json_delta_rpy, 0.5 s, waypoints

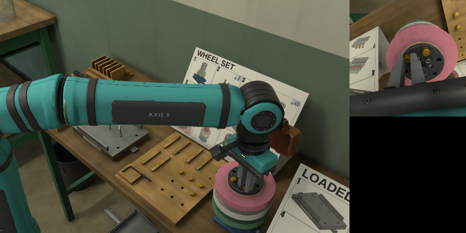R 343 -525 1013, -1 -2 -100, 48 88 -3, 12. Base. Camera -211 -608 1644, 70 34 -62, 44 -90 0

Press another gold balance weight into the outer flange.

{"arm": {"position": {"x": 0.3, "y": -1.9, "z": -4.5}, "rotation": {"roll": -0.1, "pitch": -0.1, "yaw": 0.0}, "grip": 0.00}, "base": {"forward": 0.2, "left": 0.1, "turn_left": 0.0}}
